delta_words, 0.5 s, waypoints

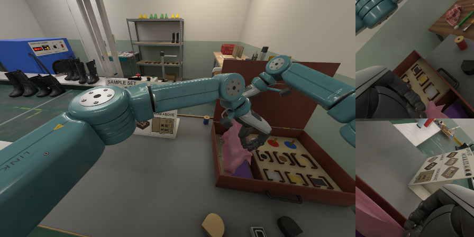R 259 310 436, 4 100 -1, -98 5 18, 0, tips 16 41 123, 22 55 125, 4 54 125. L 232 310 259, 5 100 -1, -99 5 16, 0, tips 16 -42 123, 22 -55 125, 4 -52 123. Base. Head 0 37. Camera 490, 0 60 80, 100 0 0

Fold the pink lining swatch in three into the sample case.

R right 24 down 21 near 3 tipnear 1 tipright 3t501511496i498492497m500496498 L right 24 down 21 near 4 tipnear 1 tipright 3t501491497i499510496m500499500 E500500
